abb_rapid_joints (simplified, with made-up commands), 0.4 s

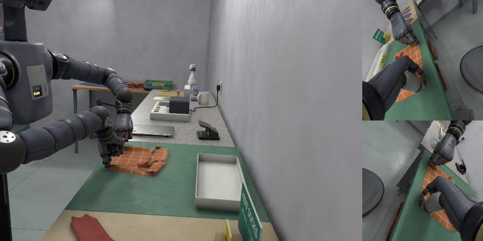R joints 52 47 -70 122 76 -58 -19, 384 -63 13, 1 3 -100, 9 100 3, 0, tips 16 40 122, 17 55 123, 6 45 63, -10 42 56, -22 42 51. L joints 65 61 -85 126 83 -46 -21, 380 123 14, 1 -2 -100, -17 99 -3, 0, tips 15 -39 122, 17 -54 123, 7 -44 64, -10 -41 57, -22 -41 52. Torso joints 705. Base. Camera 675 -1093 435, -4 97 -23, 100 5 5
T_ROB_R: MoveAbsJ [52.0,47.4,-69.7,122.1,75.6,-58.4,-18.8], v10, fine, tool0;
T_ROB_R: g_MoveTo 0.0;
T_ROB_R: Set_thumb [15.5,39.9,121.9];
T_ROB_R: Set_index [16.5,54.8,122.9];
T_ROB_R: Set_middle [6.3,44.6,62.5];
T_ROB_R: Set_ring [-9.9,41.9,56.4];
T_ROB_R: Set_little [-21.8,42.0,51.0];
T_ROB_L: MoveAbsJ [64.7,61.1,-85.3,125.6,82.7,-46.1,-21.1], v10, fine, tool0;
T_ROB_L: g_MoveTo 0.0;
T_ROB_L: Set_thumb [15.5,-39.0,122.4];
T_ROB_L: Set_index [16.5,-54.2,123.4];
T_ROB_L: Set_middle [6.9,-44.1,64.0];
T_ROB_L: Set_ring [-9.6,-40.7,57.2];
T_ROB_L: Set_little [-21.6,-41.2,52.1];
Set_torso [704.7];
Set_base [0.0,0.0,0.0];

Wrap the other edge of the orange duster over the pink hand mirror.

T_ROB_R: MoveAbsJ [51.6,46.9,-70.1,121.4,75.1,-58.0,-19.0], v10, fine, tool0;
T_ROB_R: Set_thumb [16.5,43.9,120.8];
T_ROB_R: Set_index [17.5,50.8,121.9];
T_ROB_R: Set_middle [6.3,44.8,62.5];
T_ROB_R: Set_ring [-9.9,42.9,55.4];
T_ROB_R: Set_little [-21.2,41.3,51.5];
T_ROB_L: MoveAbsJ [64.7,60.5,-85.3,125.1,82.6,-46.2,-20.9], v10, fine, tool0;
T_ROB_L: Set_thumb [16.5,-45.0,120.6];
T_ROB_L: Set_index [17.5,-49.2,122.4];
T_ROB_L: Set_middle [6.9,-45.1,62.9];
T_ROB_L: Set_ring [-10.6,-41.9,56.0];
T_ROB_L: Set_little [-21.3,-41.3,51.4];
Set_base [-0.1,0.0,0.0];
